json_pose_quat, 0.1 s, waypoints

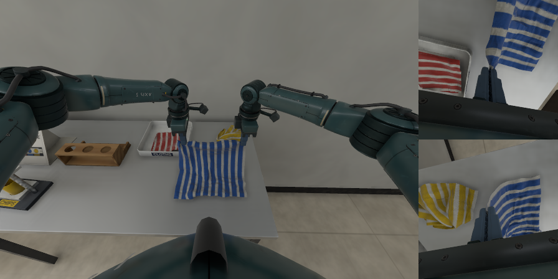R 560 -135 149, 0 0 -100, -100 0 0, 2. L 561 100 153, 0 -1 -100, -100 1 0, 2. Base. Head 0 43. Camera 112 0 579, 73 0 -68, 0 -100 0
{"right": {"position": [0.560, -0.135, 0.149], "rotation": [0.000, -0.706, 0.708, 0.002], "gripper": 0.002}, "left": {"position": [0.561, 0.100, 0.153], "rotation": [0.003, 0.705, -0.709, 0.002], "gripper": 0.002}, "base": [0.000, 0.000, 0.000], "head": [-0.001, 0.750]}

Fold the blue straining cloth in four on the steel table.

{"right": {"position": [0.571, -0.135, 0.139], "rotation": [0.001, -0.706, 0.708, 0.001], "gripper": 0.004}, "left": {"position": [0.573, 0.099, 0.142], "rotation": [-0.001, 0.700, -0.714, 0.005], "gripper": 0.004}, "base": [0.000, -0.001, 0.000], "head": [0.003, 0.750]}
